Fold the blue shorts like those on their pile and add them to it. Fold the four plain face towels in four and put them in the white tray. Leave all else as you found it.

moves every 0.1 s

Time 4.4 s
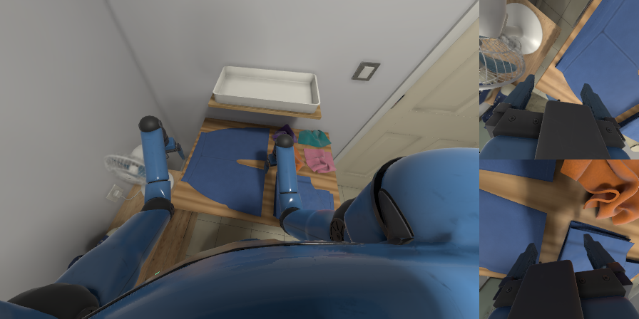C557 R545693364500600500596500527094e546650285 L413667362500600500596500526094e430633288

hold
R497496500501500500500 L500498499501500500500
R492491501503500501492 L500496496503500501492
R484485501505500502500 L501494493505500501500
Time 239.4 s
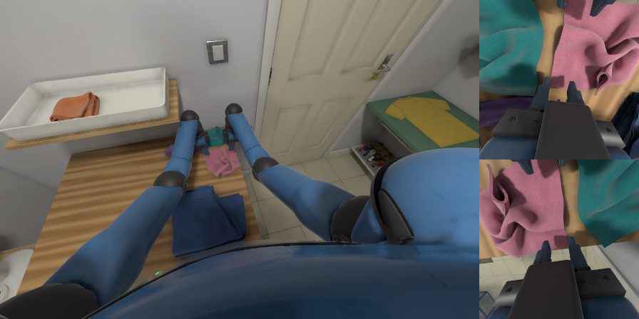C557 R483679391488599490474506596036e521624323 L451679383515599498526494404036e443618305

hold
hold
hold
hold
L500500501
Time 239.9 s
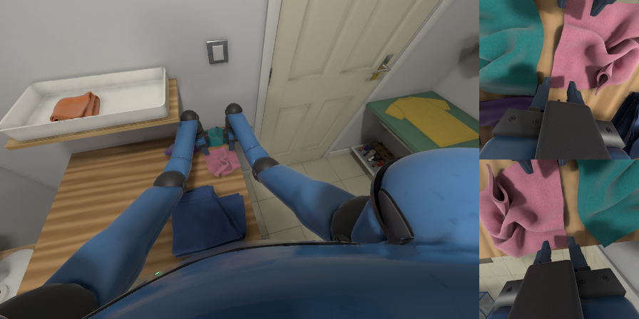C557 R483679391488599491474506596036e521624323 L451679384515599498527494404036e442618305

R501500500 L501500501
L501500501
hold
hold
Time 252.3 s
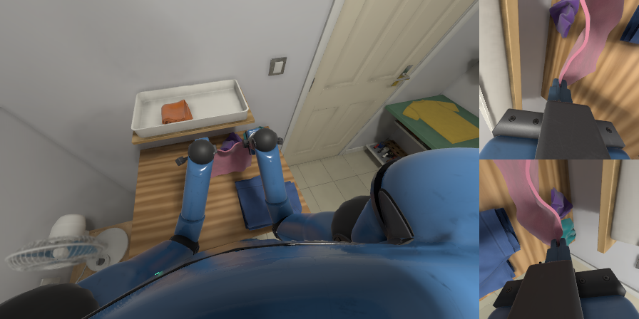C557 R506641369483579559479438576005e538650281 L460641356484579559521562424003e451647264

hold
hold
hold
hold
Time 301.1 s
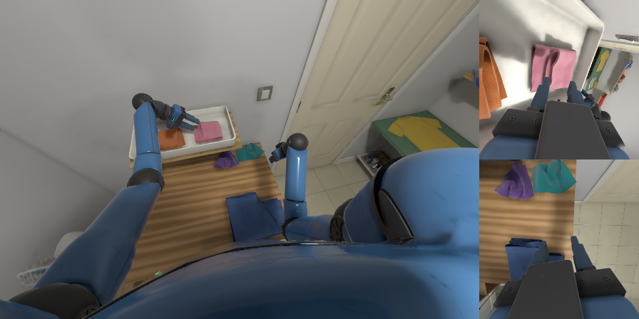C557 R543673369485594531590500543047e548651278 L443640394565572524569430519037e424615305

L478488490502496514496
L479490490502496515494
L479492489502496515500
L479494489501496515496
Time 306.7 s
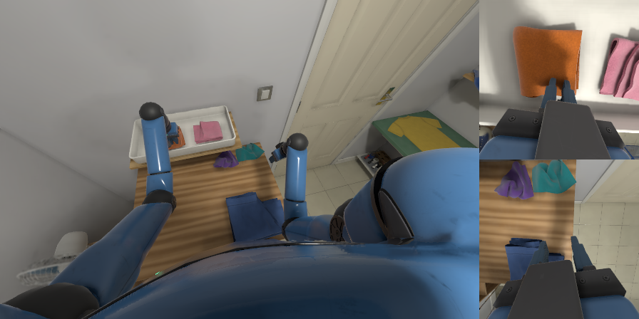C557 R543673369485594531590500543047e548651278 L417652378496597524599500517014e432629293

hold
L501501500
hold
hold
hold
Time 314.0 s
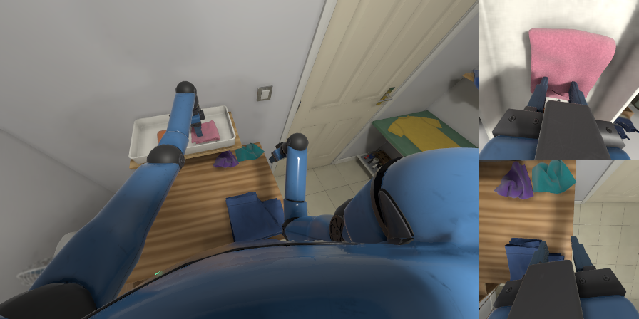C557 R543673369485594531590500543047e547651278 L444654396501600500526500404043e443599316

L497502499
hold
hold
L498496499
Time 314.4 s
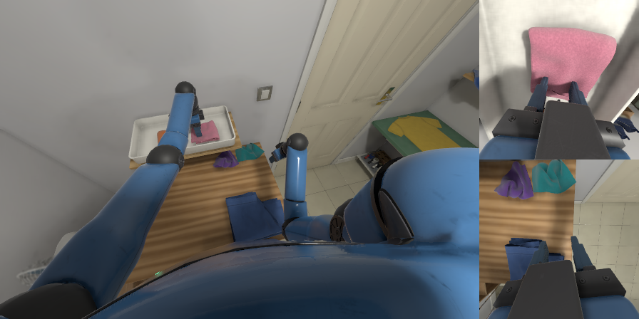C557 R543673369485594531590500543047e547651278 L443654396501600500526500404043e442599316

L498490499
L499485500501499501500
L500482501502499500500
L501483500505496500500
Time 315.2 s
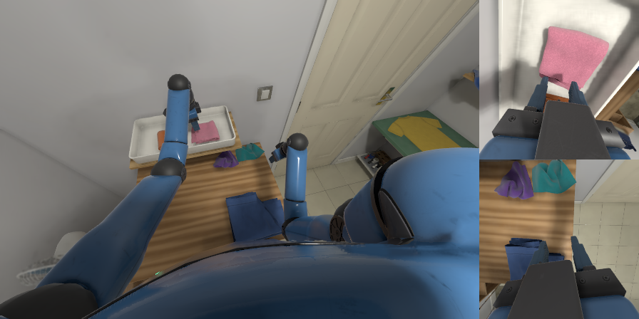C557 R543673369485594531590500543047e548651278 L442640395499598517540516410043e443609311

L495485491511490500500
L495487490511490500500
L494488489511490500500
L494489487511491501500
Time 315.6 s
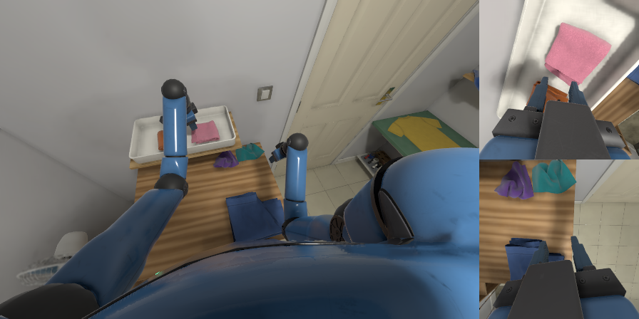C557 R543673369485594531590500543047e548651278 L439634390495594534553531421043e443620303

L493491486510491501500
L492493485510490500500
L491494484511490500500
L492495483511490499500
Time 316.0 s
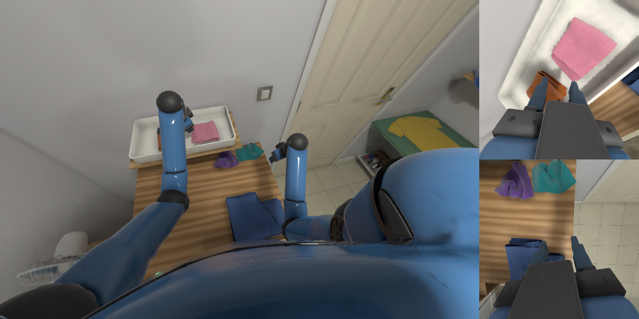C557 R543673369485594531590500543047e548651278 L436631384489588546563542434043e443629294

L492497482510490498500
L491499479507490496500
L489500476505490493500
L488502473504490491500
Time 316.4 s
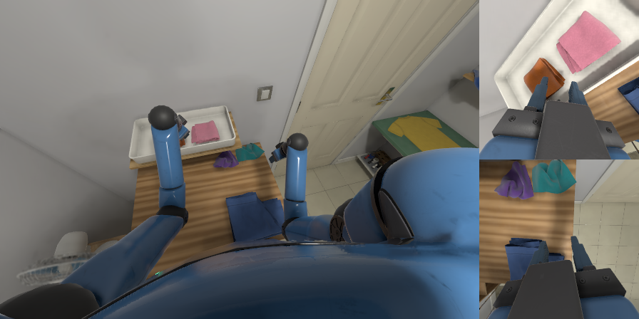C557 R543673369485594531590500543047e547651278 L432631373487582555576544452043e441637285

L486503470504490490497
L484504466504490490500
L484505464504490491500
L484505464504490492500
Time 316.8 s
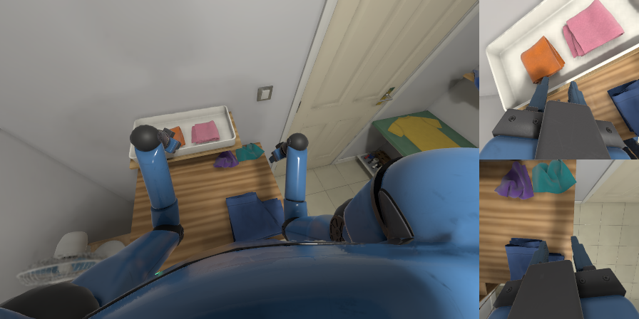C557 R543673369485594531590500543047e548651278 L426632360490580558587536466041e438644272

L485505466504491492500
L487506471503493493500
L489506476502494495500
L491504482501495496500
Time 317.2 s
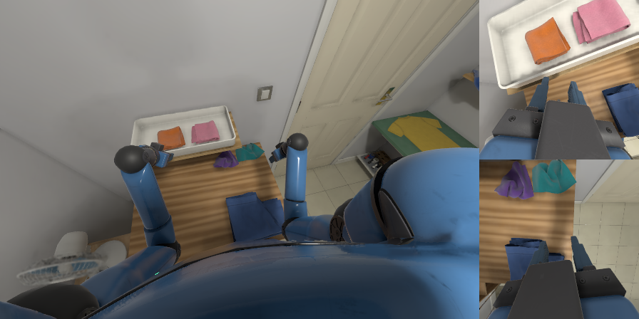C557 R543673369485594531590500543047e548651278 L420635346491578562594527479040e437649260

L494503487501497497500
L497502493
hold
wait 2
R500502500 L500503500
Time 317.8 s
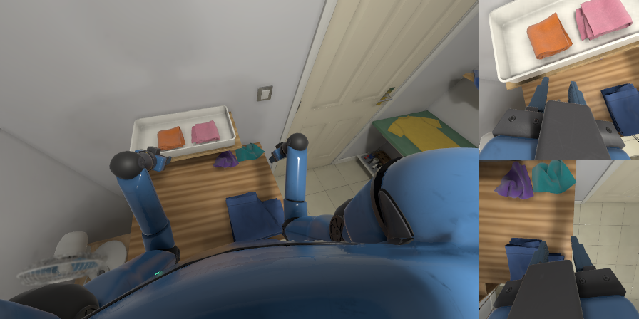C557 R543673369485594531590500543047e548651278 L419635343492578562595525481040e437650256

R500507500e500507500 L500507500e500507500
R500512500e500513501 L500511500e500513501
R500515500e500518501 L500515500e500517502
R500519500e500519500 L500519500e500520500
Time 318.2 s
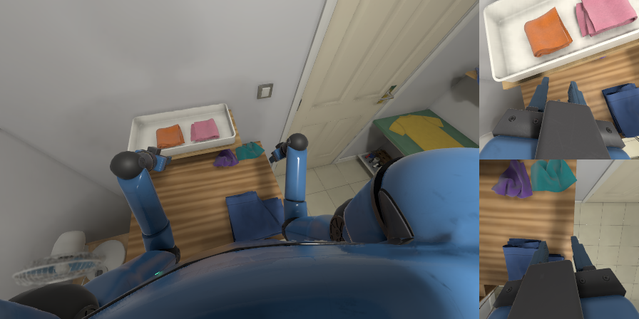C557 R543674369485594531590500543047e548651278 L419636344492578562595526481040e437650256

R500524500e500521499 L500524500e501521497
R500525500e500521498 L500525500e501522495
R500522500e500521499 L500522500e501521498
R500520499e500520500 L500520500e500520500
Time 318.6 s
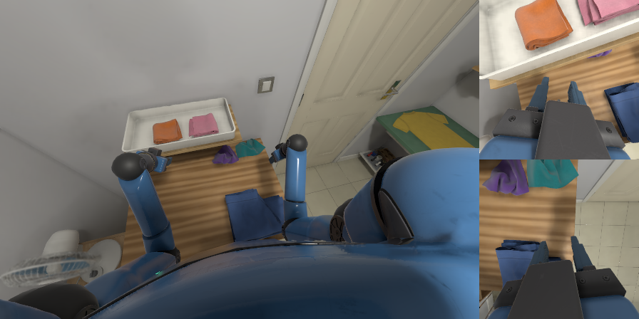C557 R543675369485594531590500543047e548651277 L419637344492578562595526481040e437650255

R500519499e500520500 L500519500e500520500
R500520500e500520500 L500520500e500520499
R500519500e500520500 L500519500e500520500
R500520500e500520500 L500520500e500520500
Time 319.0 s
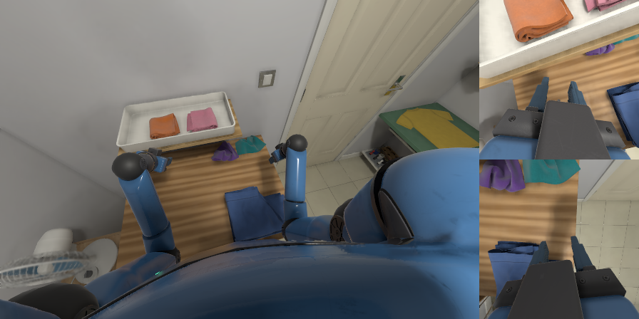C557 R543675369485594531590500543047e548651277 L419637344492578562595526481040e437650254

R500519500e500520500 L500519499e500520500
R500520500e500520500 L500520499e500520499
R500519500e500520500 L500519500e500520500
R500519499e500520500 L500518500e500520501
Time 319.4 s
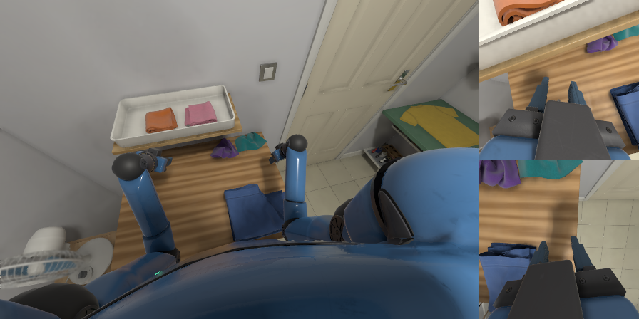C557 R543675369485594531590500543047e548652277 L419638343492578562595526481040e437651254

R500519500e500520500 L500519500e500520500
R500519500e500520500 L500519500e500520500
R500519500e500520500 L500519500e500520500
R500520500e500520500 L500519500e500520500
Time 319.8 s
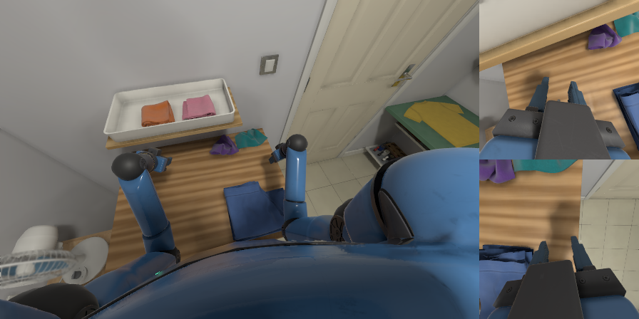C557 R543675369485594531590500543047e548651277 L419637344492578562595526481040e437650255

R500519500e500520500 L500519500e500520500
R500519499e500520500 L500520500e500520499
R500520500e500520500 L500520500e500520499
R500519500e500520500 L500519499e500520500
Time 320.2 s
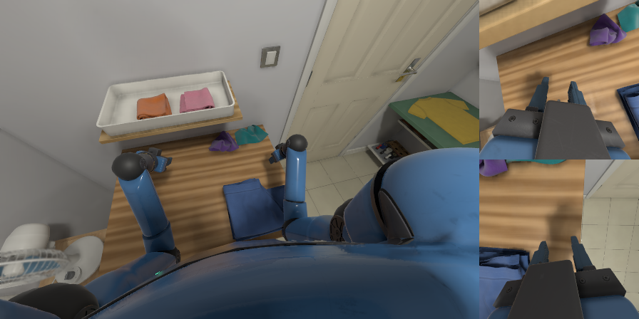C557 R543675369485594531590500543047e548651277 L419637344492578562595526481040e437650254

R500519500e500520500 L500519499e500520500
R500519500e500520500 L500519500e500520501
R500517500e500520501 L500517500e499519503
R500512500e500519503 L500512500e499518505
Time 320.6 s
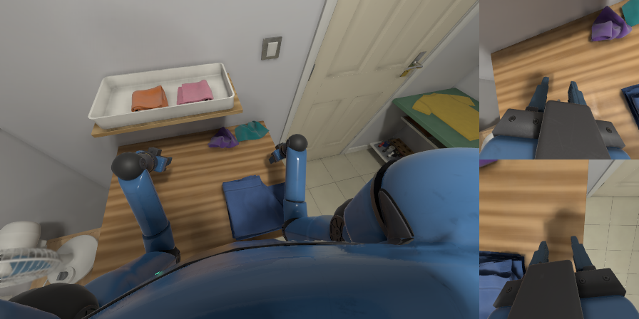C557 R543674369485594531590500543047e548651278 L419637343492578562595526481040e437650255

R500507500e500512502 L500507500e499511504
R500503500
hold
hold
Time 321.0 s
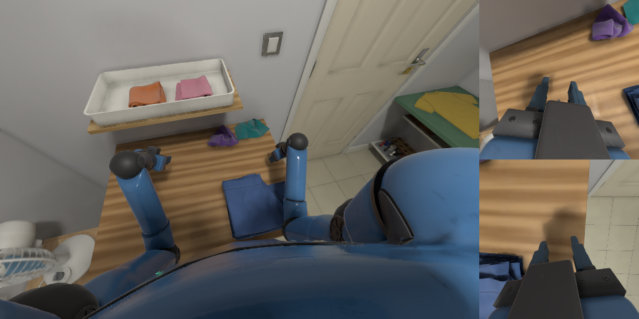C557 R543673369485594531590500543047e548651278 L419635344492578562595526481040e437649256

hold
hold
L502504501500500498500
L505507502499500496500
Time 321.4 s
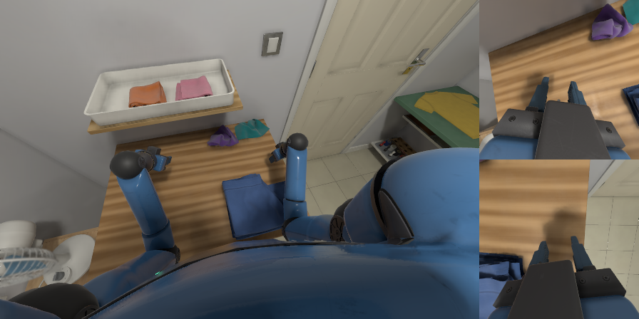C557 R543673369485594531590500543047e548651278 L419636344493578562595524481040e437650256

L509510503499499494500
L512512505499500493497
L514516508498500491500
L516518511497500488500
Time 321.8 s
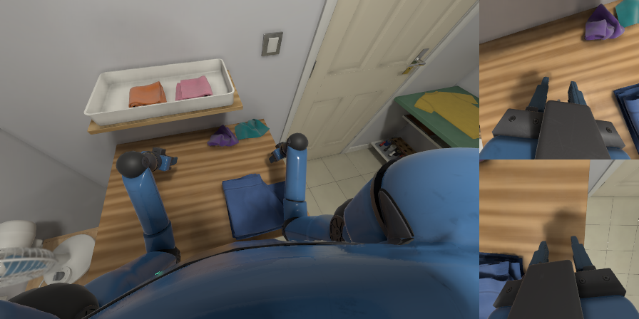C557 R543673369485594531590500543047e548651278 L424642346501580560597513481040e437650255

L517519513497500487500
L516518514498501488500
L516517515498501488500
L516516516497500488500
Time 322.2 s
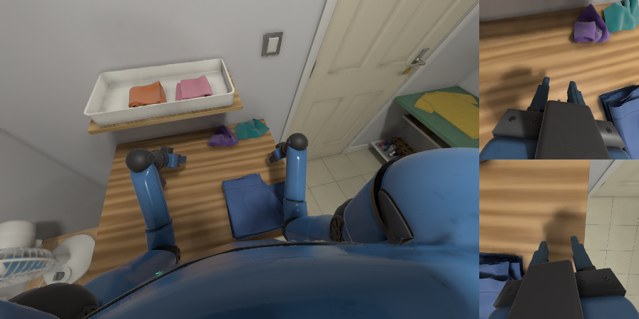C557 R543673369485594531590500543047e548651278 L431650353517580557598494480037e437649257

L516516517497500488500
L515515518497500489500
L513515519497500492500
L512514521497500496500
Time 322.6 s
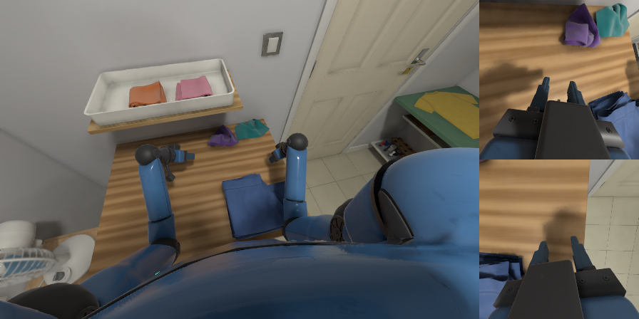C557 R543673369485594531590500543047e548651278 L438657361529580553596478481037e436648261

L512513523496500497500
L511513525496500497500
L510513528496500497500
L509513530496500497500
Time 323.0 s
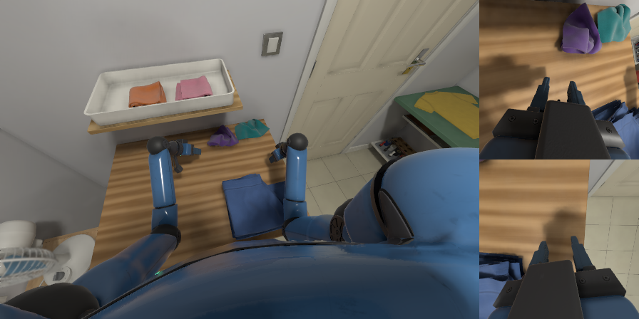C557 R543673369485594531590500543047e548651278 L442663372533581548594472482037e436644271

L509512532497500498500
L508511532497500498500
L506509529497500498500
L505506524497500498500
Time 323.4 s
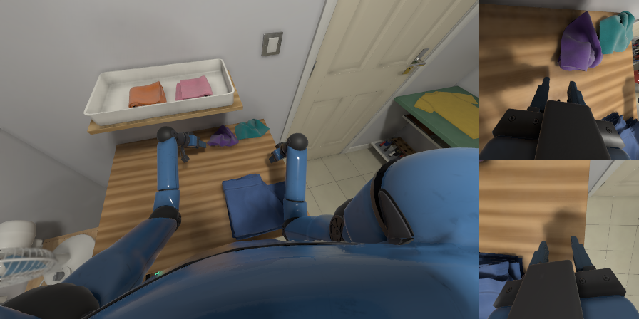C557 R543673369485594531590500543047e548651278 L446668386536583543593468484037e436637284

L504504518
L502503513499500499500
L501501506
L500499502
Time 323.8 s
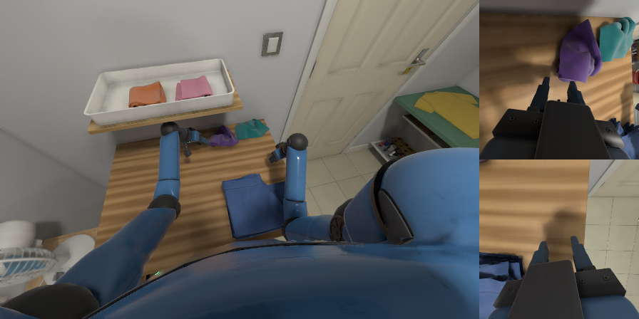C557 R543673369485594531590500543047e548651278 L447670392538583541592465484037e435632290

hold
hold
L500500500500500501500
L501501501499500501500
L502500503497500502500
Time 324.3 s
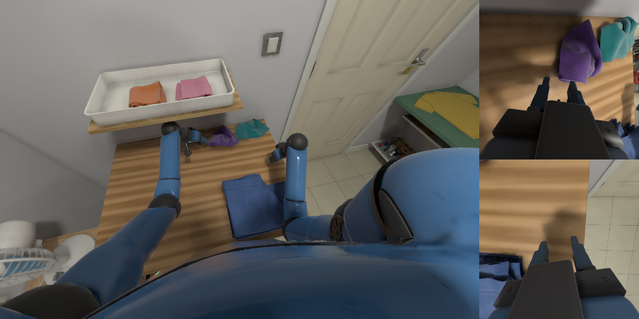C557 R543673369485594531590500543047e548651278 L447670393537584540593466485037e436632290

L503500503496500503500
L503500504496500503500
L504502504495500503503
L504501504495499504500
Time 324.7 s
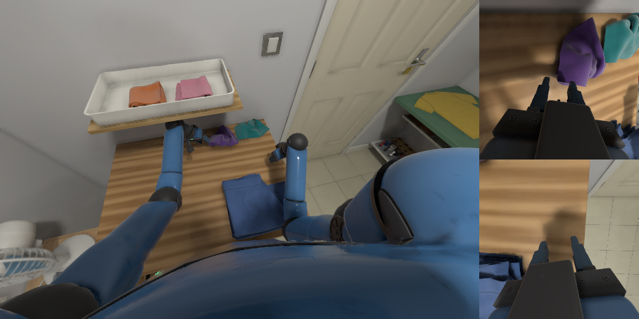C557 R543673369485594531590500543047e548651278 L449671395533588534594470487037e437628295

L504501504495499504505
L504501504495500504500
L504501504495500504504
L504501504495500504500
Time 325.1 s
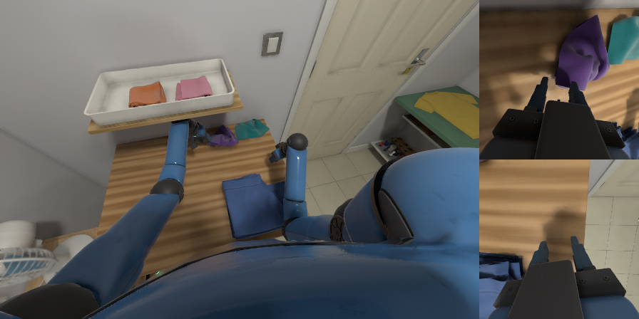C557 R543673369485594531590500543047e548651278 L451671396527592527596475490043e439623300

L504501504495500504500
L504502503495500504500
L503503503495500504503
L504503504496500503500
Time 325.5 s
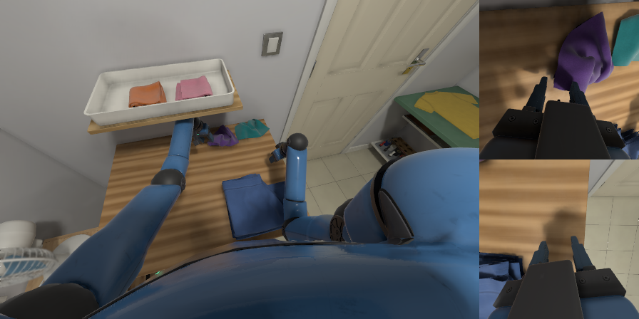C557 R543673369485594531590500543047e548651278 L452673398522596520598480492046e441616306

L505504504497500502500
L504508504
L503511503
L503510502
